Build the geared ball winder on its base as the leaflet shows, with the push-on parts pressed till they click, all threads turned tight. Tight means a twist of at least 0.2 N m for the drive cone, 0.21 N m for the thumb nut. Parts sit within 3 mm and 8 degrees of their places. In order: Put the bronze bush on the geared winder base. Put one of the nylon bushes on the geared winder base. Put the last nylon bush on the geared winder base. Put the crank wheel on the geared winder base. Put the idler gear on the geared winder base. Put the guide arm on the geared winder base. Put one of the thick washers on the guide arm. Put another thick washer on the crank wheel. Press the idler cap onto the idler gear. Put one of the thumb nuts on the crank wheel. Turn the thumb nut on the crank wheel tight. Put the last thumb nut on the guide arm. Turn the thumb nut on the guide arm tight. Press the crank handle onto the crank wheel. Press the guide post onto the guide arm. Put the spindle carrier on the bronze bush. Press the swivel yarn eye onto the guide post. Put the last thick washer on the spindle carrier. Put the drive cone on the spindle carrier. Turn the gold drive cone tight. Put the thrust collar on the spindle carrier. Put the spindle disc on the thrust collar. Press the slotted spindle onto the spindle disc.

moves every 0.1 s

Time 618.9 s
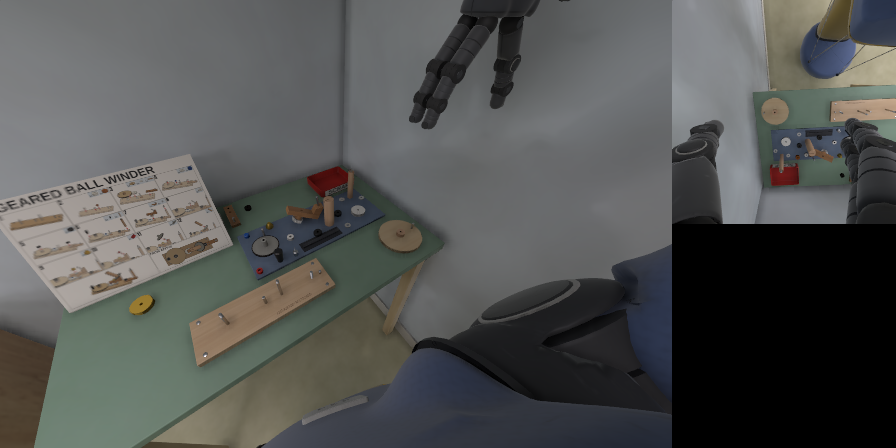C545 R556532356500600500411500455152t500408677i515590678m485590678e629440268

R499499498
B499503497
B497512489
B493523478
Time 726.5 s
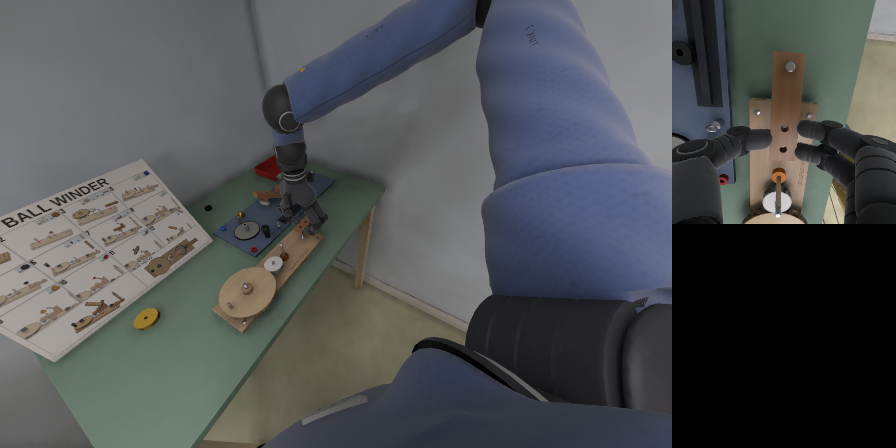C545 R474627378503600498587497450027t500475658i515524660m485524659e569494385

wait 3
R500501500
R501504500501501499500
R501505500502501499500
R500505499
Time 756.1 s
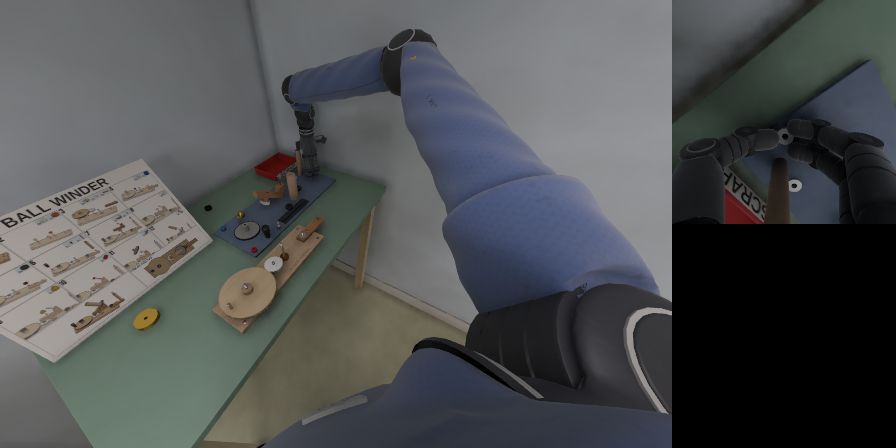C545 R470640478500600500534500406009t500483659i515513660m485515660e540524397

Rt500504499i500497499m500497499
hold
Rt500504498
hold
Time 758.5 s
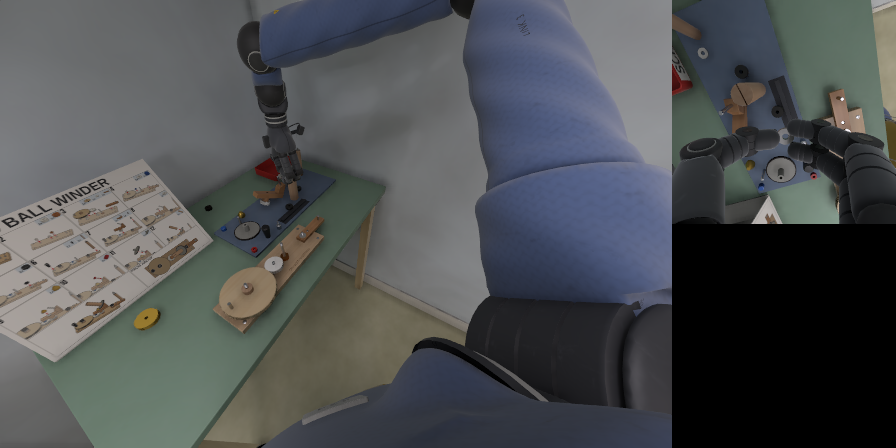C545 R459604410501600501561501421008t500484659i515513661m485516661e561490384

R488499434498492500500e497495498
R488499434498492500500
R488499433499492500500
R488499433499492500500
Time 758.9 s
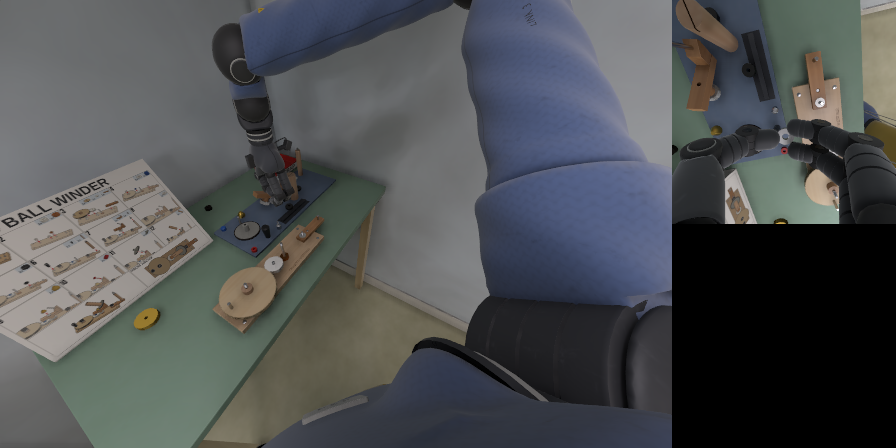C545 R454604383500600501570501429008t500484659i515513661m485516661e558487383

R488499433498493500500e484495498
R488499434498493500500e480493497
R488499434498492500500e476494497
R488499433498492500500e473495497
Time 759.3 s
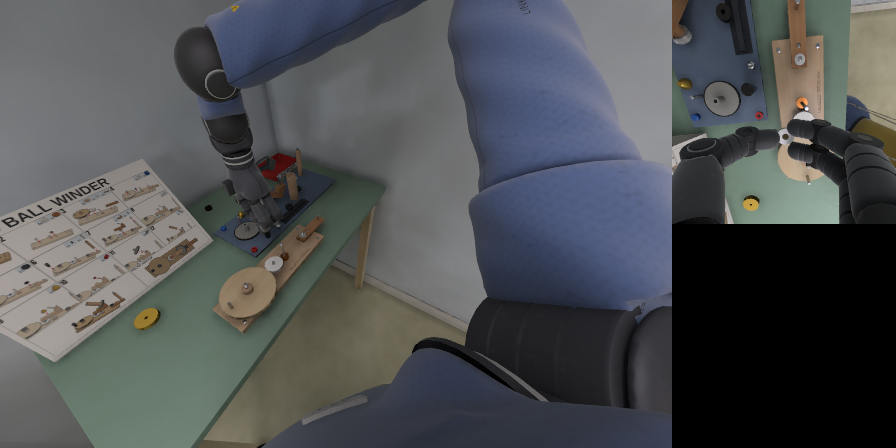C545 R450604356500600501578500437008t500484659i515513661m485516661e548483381

R489499434499492500500e470495496
R489502438499492500500e468497496
R490507445498492500500e467501497
R493518458498494500500e470515505
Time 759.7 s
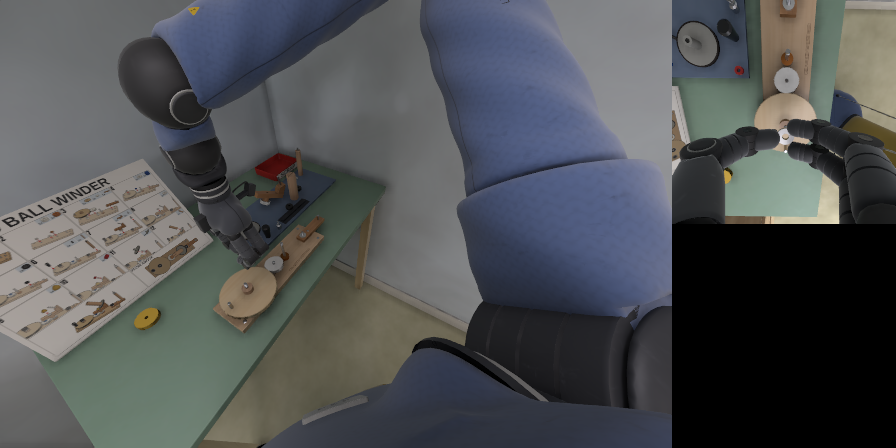C545 R446606331500600501584500446008t500484659i515513661m485516661e534480379

R495526472499496500500e474527512
R497528485e483528513
R498523493e489520509
R500515497
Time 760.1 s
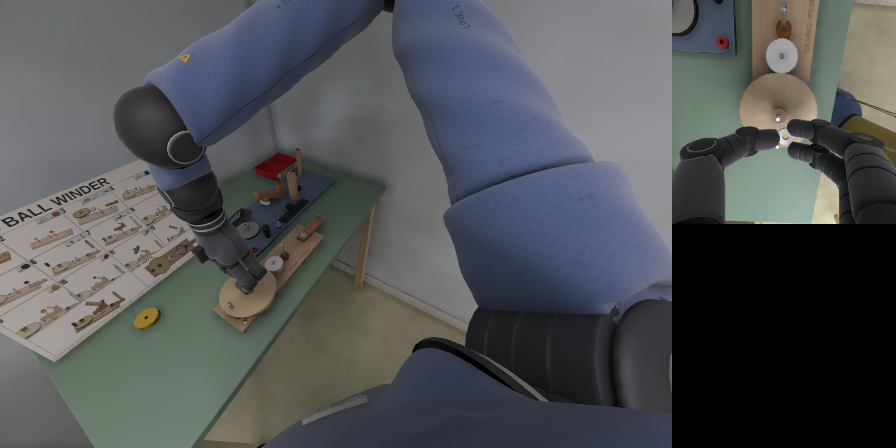C545 R444617324501600501586500449008t500484659i515513661m485516661e524489382

R500509498
R500504498
hold
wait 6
R499500499
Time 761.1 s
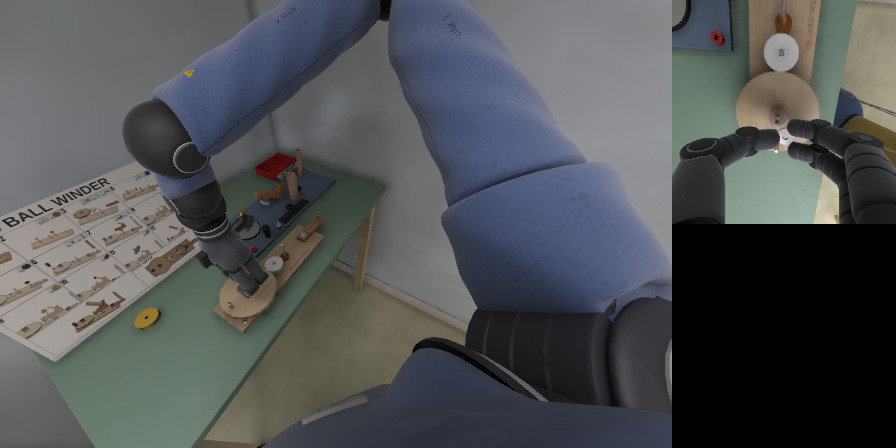C545 R444619323500600500586500449008t500484659i515513661m485516661e523491383

hold
hold
hold
R498502504
R495506510
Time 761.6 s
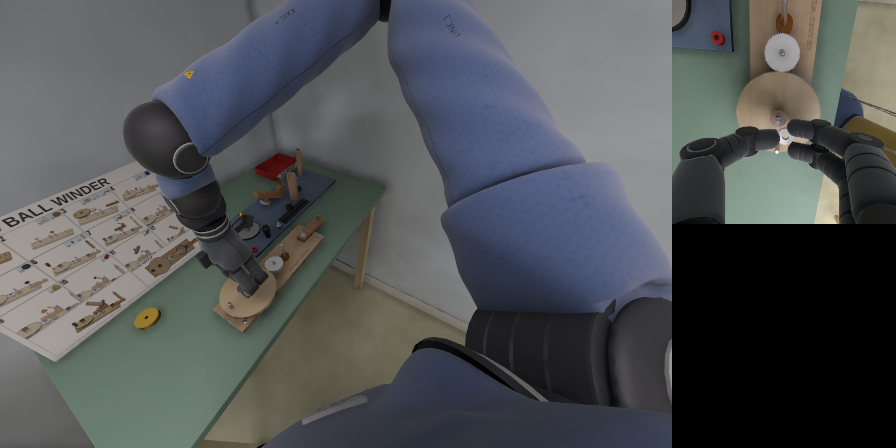C545 R444620324500600500586500449008t500484659i515513661m485516661e523491383

R496509509499499499500
R497510504
R499508500
R500505499
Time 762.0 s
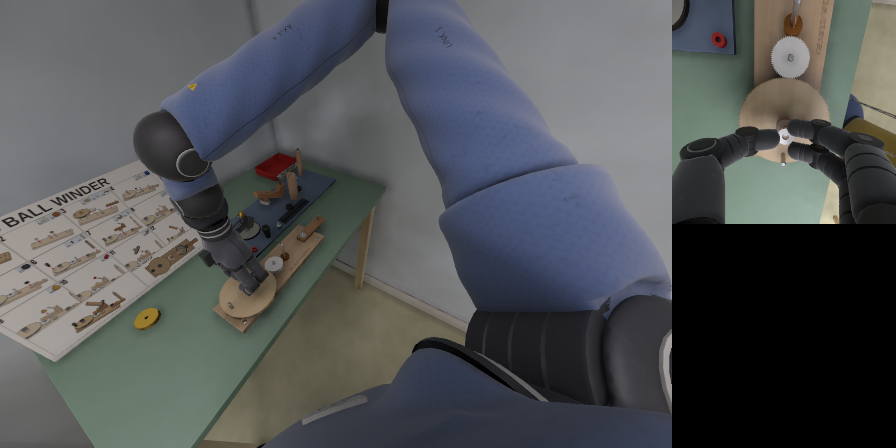C545 R443624327501600499587498450008t500484659i515513661m485516661e522495385

R500503498
R500503498
R499502499
hold
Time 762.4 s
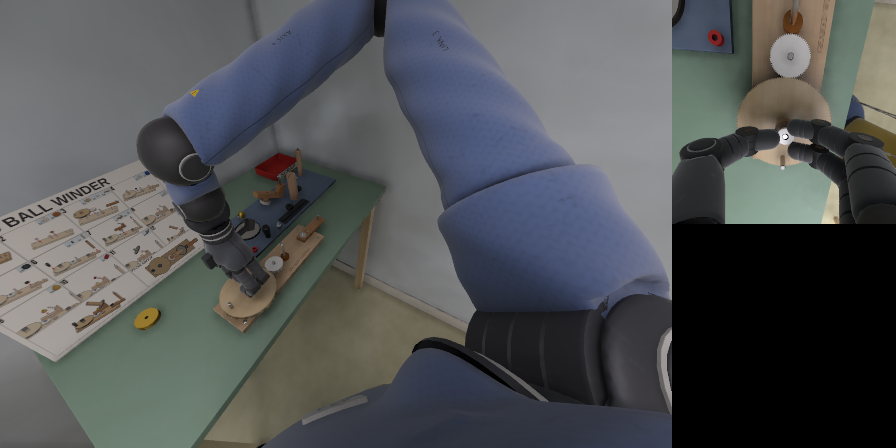C545 R443626327501600499587499450008t500484659i515513661m485516661e522496385

hold
hold
R500503499
R500506499
R500508499e496505500
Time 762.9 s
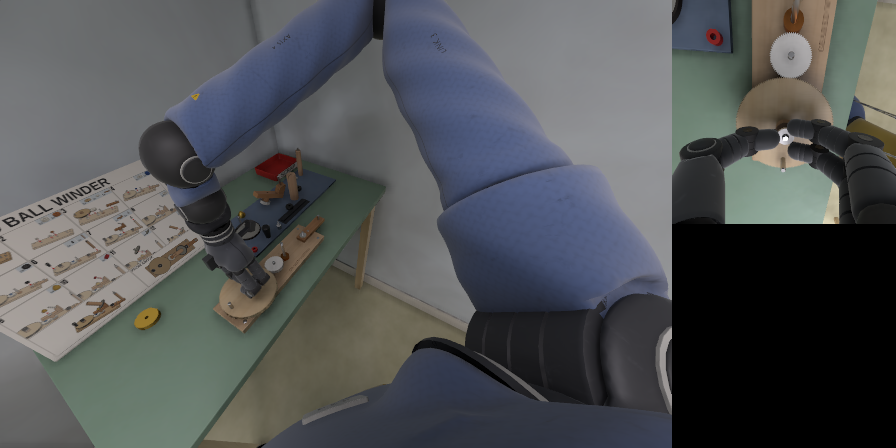C545 R443627327501600499587499450008t500484659i515513661m485516661e521498386

R500506499
R500503499
Rt500502499i500497498m500497498
hold
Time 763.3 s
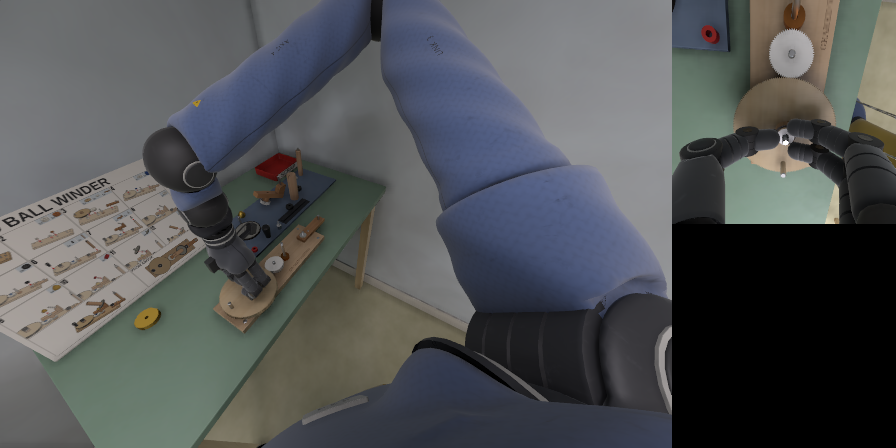C545 R443629327501600499587499450008t500483659i515513661m485516661e521498386

hold
Rt500501499i500499499m500499499
Rt500501500i500500501m500500501
Rt500499500i500502501m500502501
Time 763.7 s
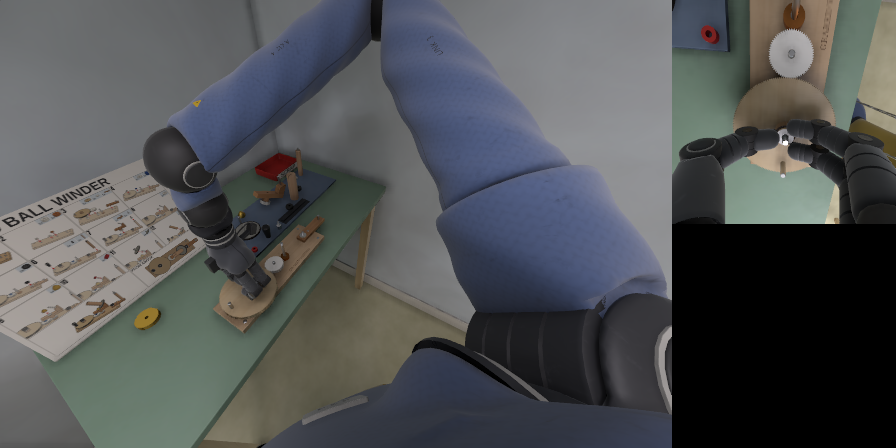C545 R443629327501600499587499450008t500483659i515512660m485516660e521498386

Rt500497500i500504501m500503500
Rt500495500i500505500m500504500
R499499498t500495500i500508500m500505500
Ri500506499m500503499
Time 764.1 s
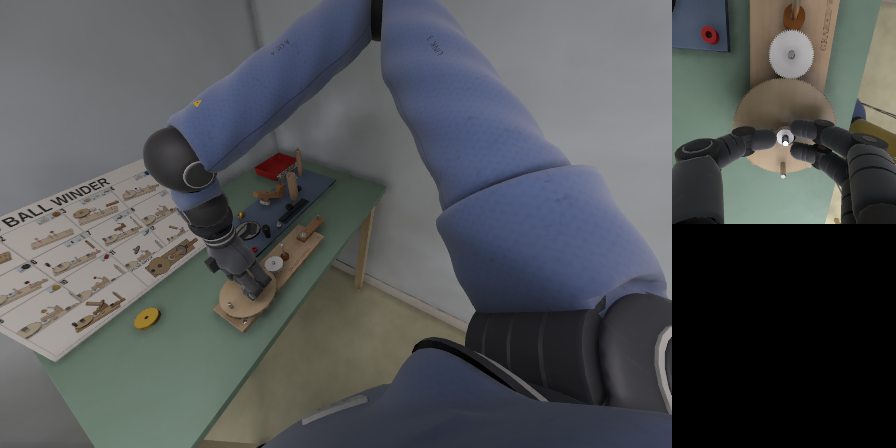C545 R443629327501600499587499450017t500479659i515517661m485520661e521498386

hold
hold
hold
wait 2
R500493499
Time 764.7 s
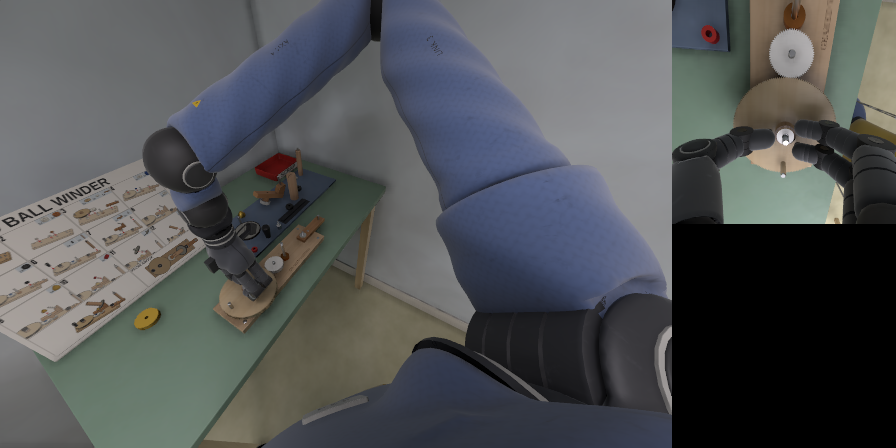C545 R443629327501600499587499450021t500478659i515521660m485521660e520498386

R499486500
R495479505500503500500
R490477512500506499500
R483482523501511499500
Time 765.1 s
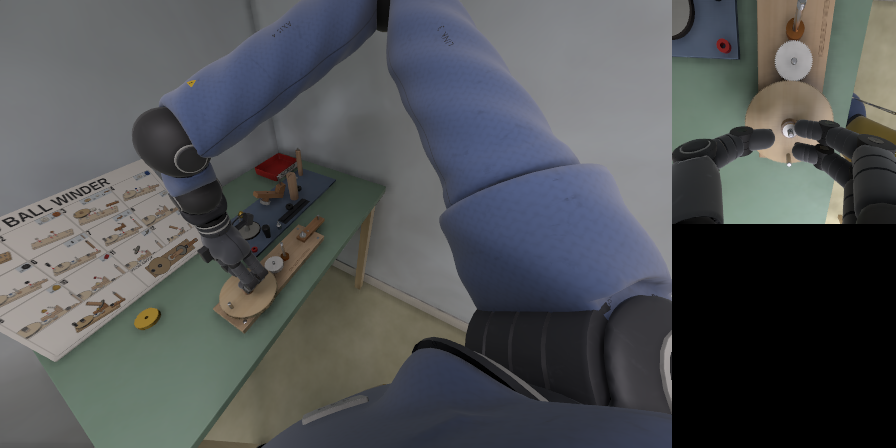C545 R442623329501600499585499448021t500478659i515521660m485521660e523494385

R477490533501515500500e504500501
R471496543500517500500e501505503
R468498549500517500500e497508503
R466500551501518501500e492510503
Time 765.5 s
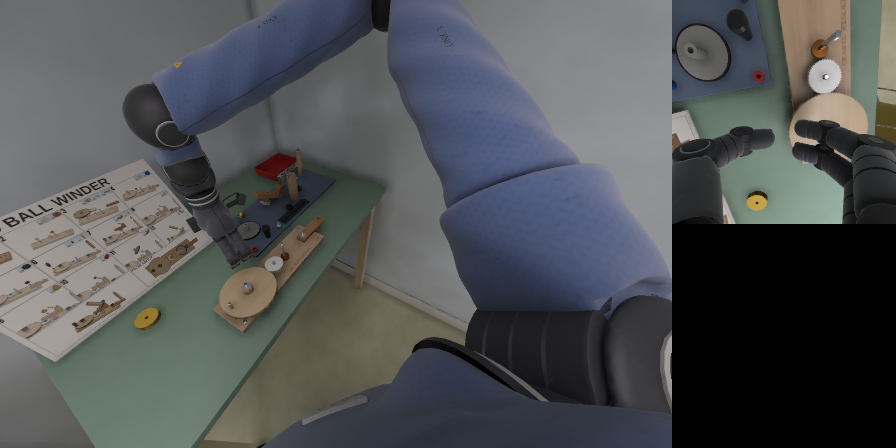C545 R430619347502600498570498428021t500478659i515521660m485521660e523495385

R464500553502518501500e488510502
R464499553502518501500e483511501
R464499553502518500500e480512500
R466501550502517500500e479513500
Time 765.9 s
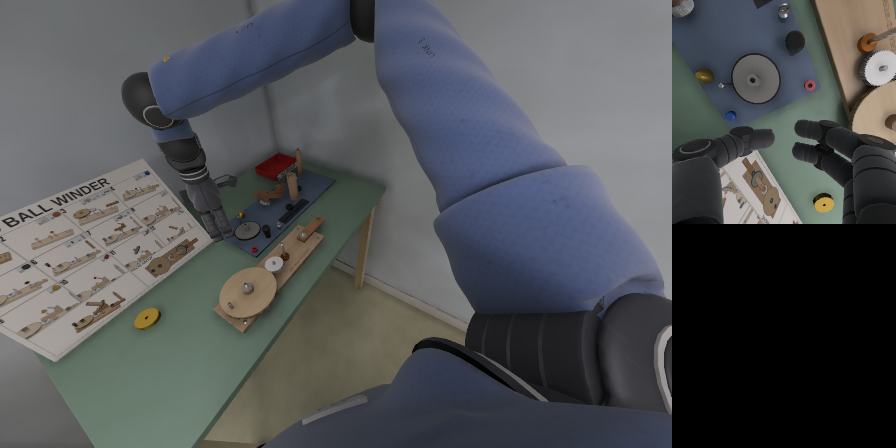C545 R415619370501600498548498412021t500478659i515521660m485521660e516499385

R468504546502517501500e478513499
R475512537502515501500
R482521527502512501500
R490525515502507501500
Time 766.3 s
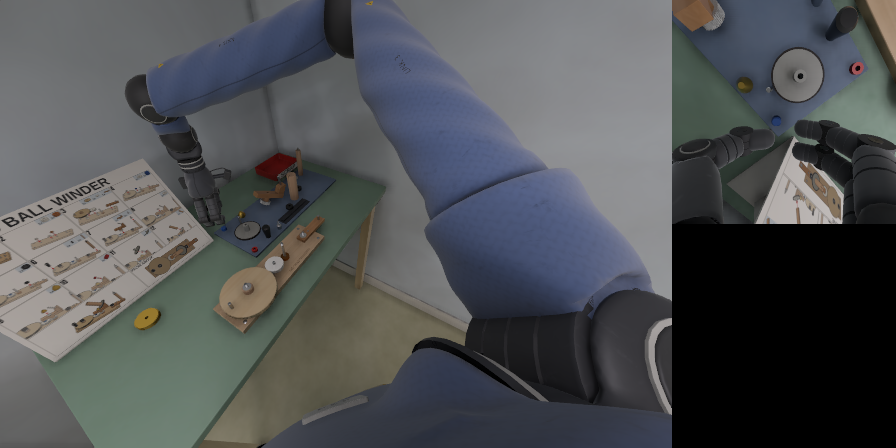C545 R404624387501600499528499404021t500478659i515521660m485521660e508506385

R495524505
R498518499
R499512498501500500500
hold
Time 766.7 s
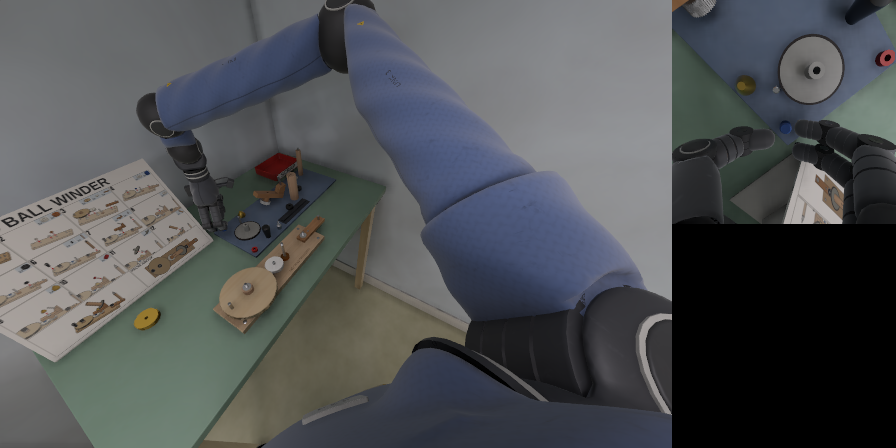C545 R403632388500600500526500403021t500478659i515521660m485521660e506511386

hold
hold
hold
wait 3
R499507499t500501499i500498500m500499500
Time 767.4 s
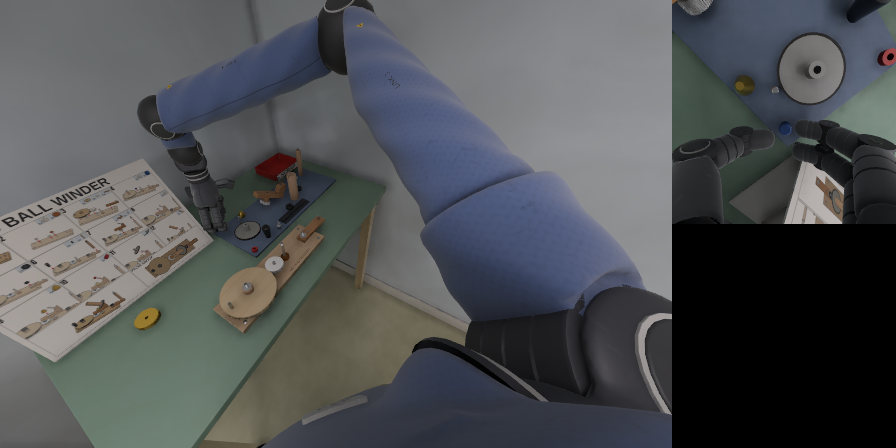C545 R403633388500600500526500403021t500478659i515521660m485521660e506512387

R499515499
R499517499t500501500
R500513499m500499500
R500507498
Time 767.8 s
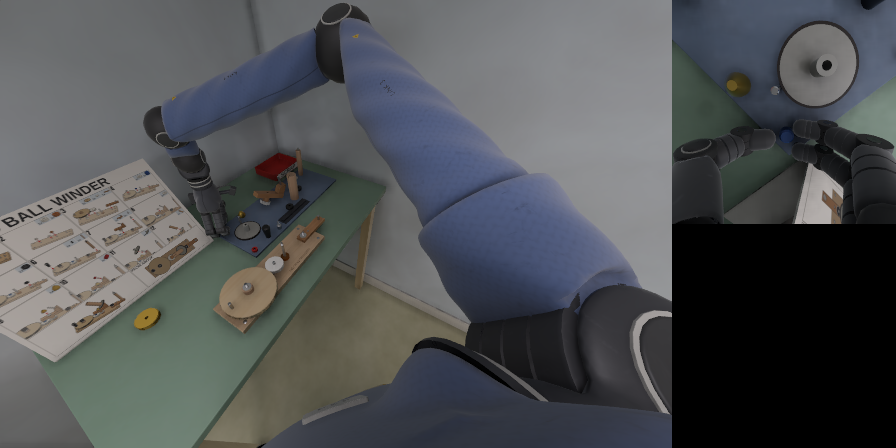C545 R403640389500600500526500403019t500478659i515519660m485520660e505516387

hold
hold
hold
R500498499
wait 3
Rt500505500i500495500m500495500
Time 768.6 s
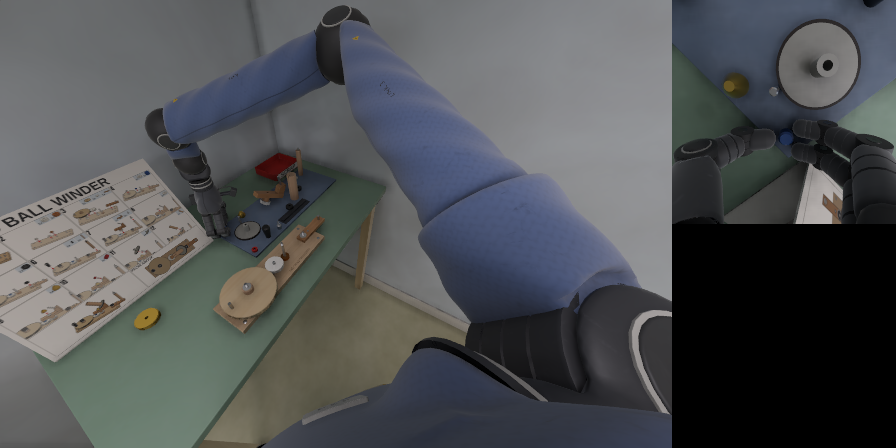C545 R403640389500600500526500403018t500479659i515519660m485520660e505516388

hold
Ri500495500
Rt500504500i500495500m500495500
Ri500495500m500495500
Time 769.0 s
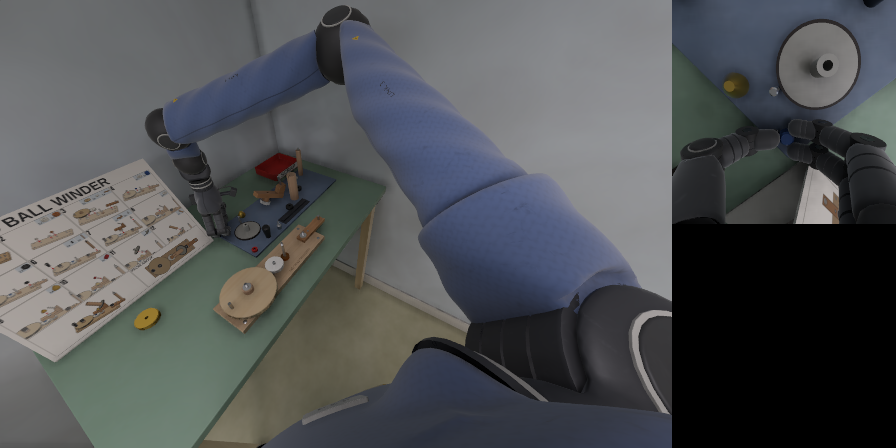C545 R403640389500600500526500403007t500484659i515513660m485514660e505516388

Rt500499500i500495500m500495500
Ri500501500m500495500
Rm500495500
Rt500502499i500499499m500499499
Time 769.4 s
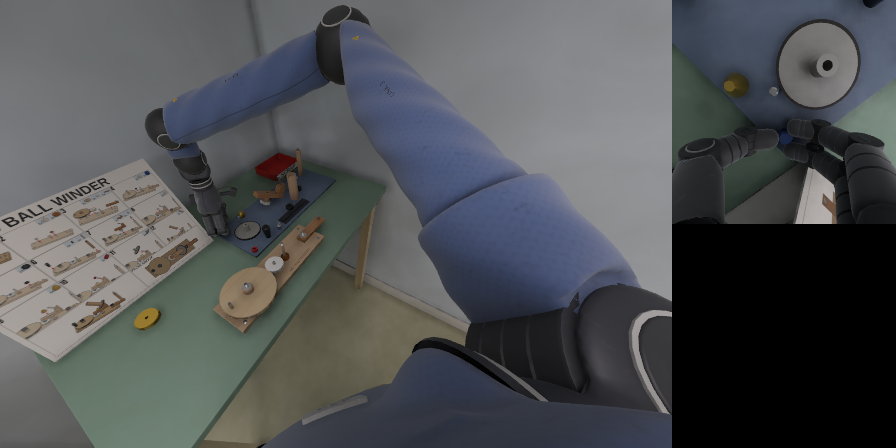C545 R403640389500600500526500403007t500482659i515513660m485510661e505516388

Rt500504498i500496499m500499498
Ri500497499
Rt500503499m500499499
hold
Ri500498499
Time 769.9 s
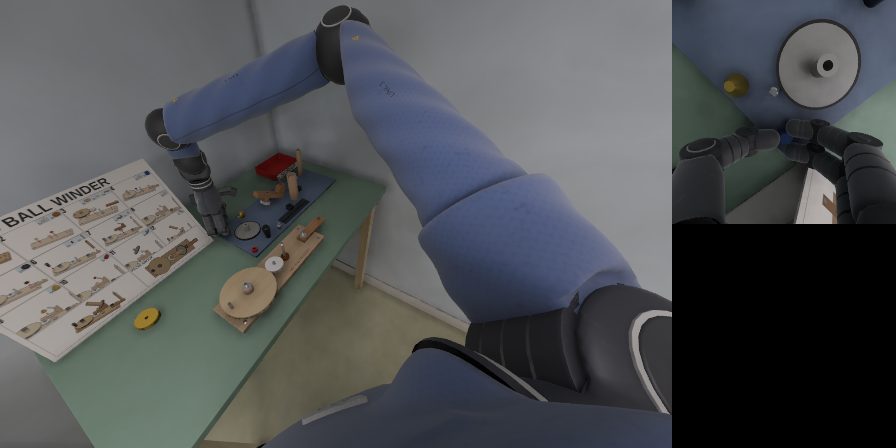C545 R403640389500600500526500403005t500484659i515511660m485511660e505516388

hold
R499495499
R499489499
R501480498e503488497
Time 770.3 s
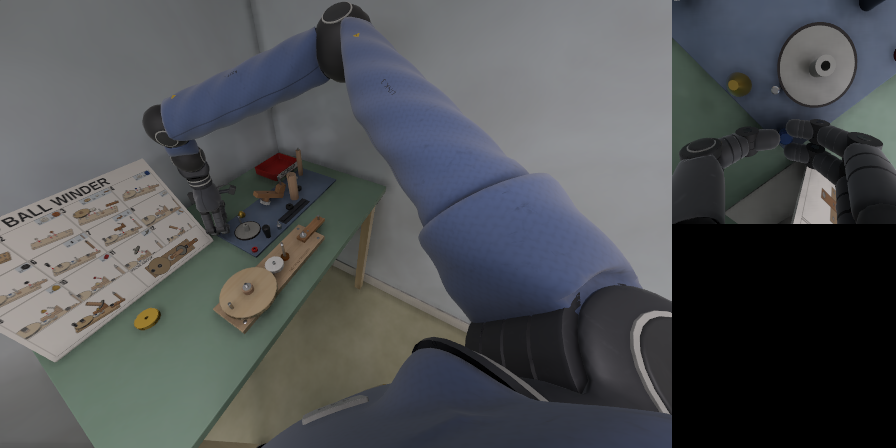C545 R403637389500600500526500403005t500484659i515511660m485511660e505515387

R504473495e506484497
R511471489500497500500e513481498
R521474480500491500500
R533482471500487500500i500497499
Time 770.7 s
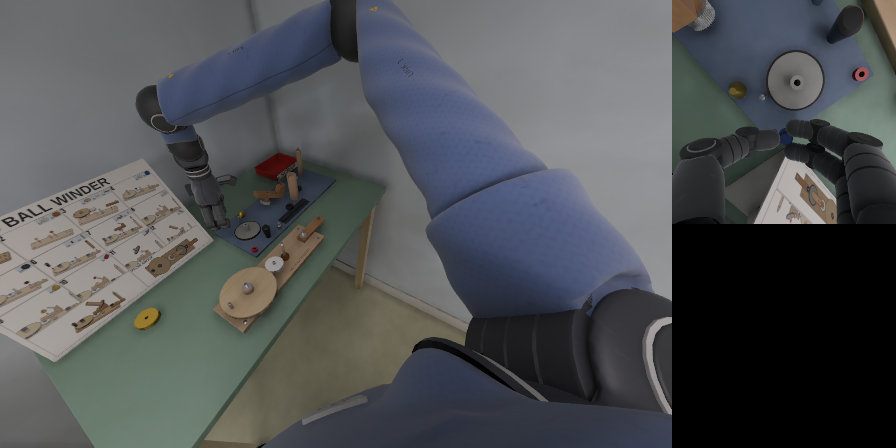C545 R410627383500600501534501406005t500484659i515511660m485511660e511506386

R542490463499485500500t500503498m500498499
R548496459499485499500t500504498e536491505
R550499457499485499500e535491504
R549499456499484499500e535493504
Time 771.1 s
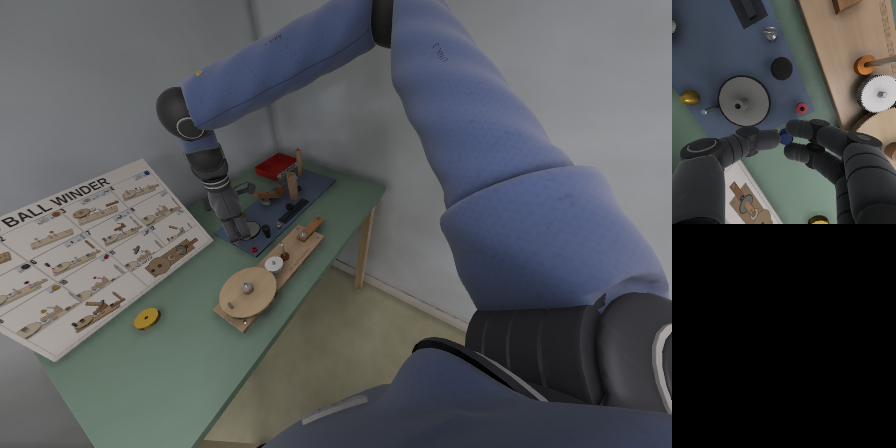C545 R430625366499600501554501416004t500484658i515511660m485511660e527501388

R547499458499484499500e532495503
R543499462499485499500e528496502
R538499466499485499500e523497501
R531499471499485499500e519497501
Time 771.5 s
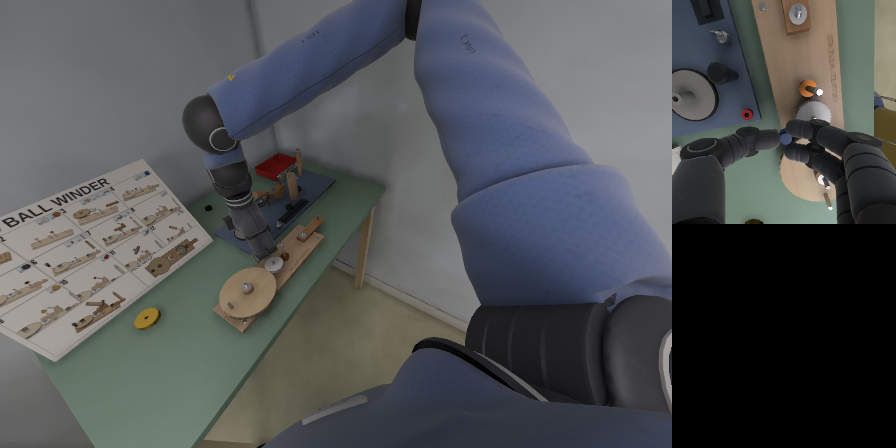C545 R447625351499600501571501430004t500484658i515511660m485511660e538498388

R525499477499485499500e515498500
R518499483499485499500
R512499488499485499500
R507499492499488499500
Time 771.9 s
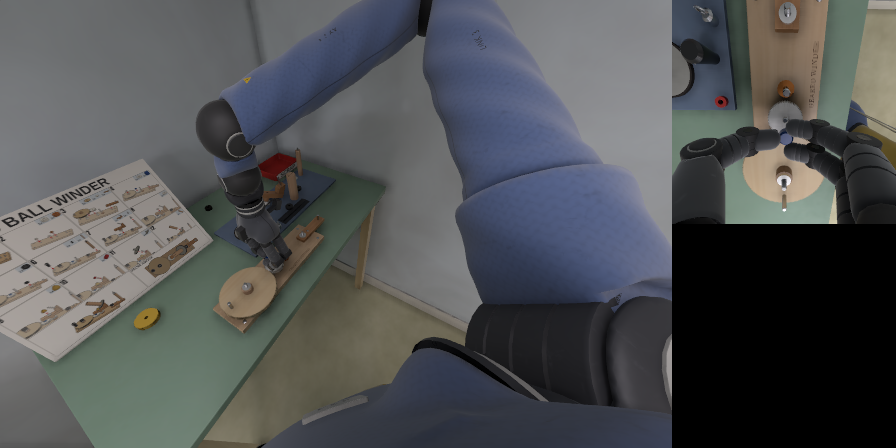C545 R454625345500600500584500445004t500484658i515511660m485511660e543496388

hold
R500499498500498500500
hold
hold
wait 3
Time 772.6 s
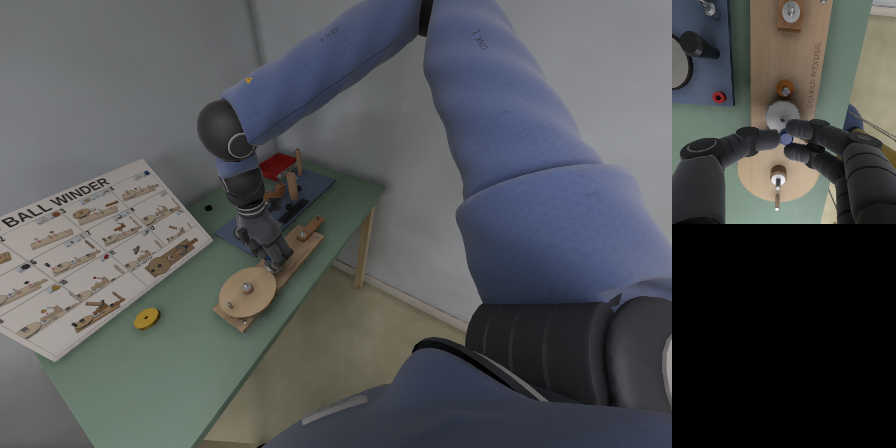C545 R455625345500600500587500450004t500484658i515511660m485511660e543496388

R501502504501500499500
R501506508502500499500
R501509507502500500500
R500510503502500500500
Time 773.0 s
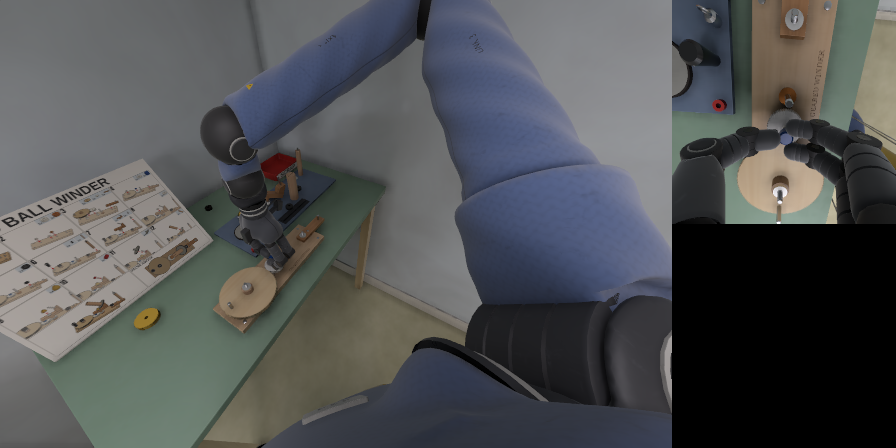C545 R455628348501600502587500450004t500484658i515511660m485511660e543498389

R500507500
R500504498
R500503498501501500500
R499503499
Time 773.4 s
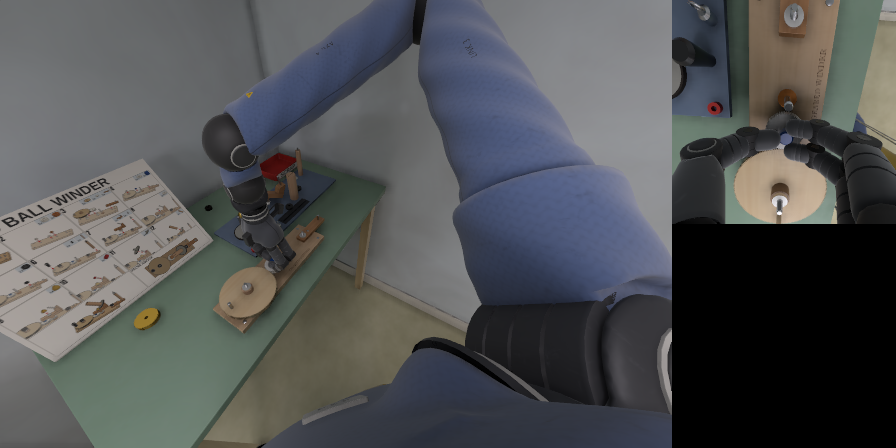C545 R455631347501600503586501449004t500484658i515511660m485511660e541500389

R499502499
hold
hold
hold
